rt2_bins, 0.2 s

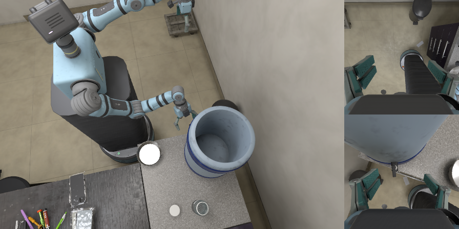R 470 -264 890, 15 -43 -89, -95 -32 0, 105. L 553 213 1173, -1 0 -100, 0 -100 0, 120. Camera 304 -638 2002, 8 37 -92, 98 -22 0

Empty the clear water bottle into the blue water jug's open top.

0 100 110 124 133 127 140 0 128 128 128 128 128 128 0
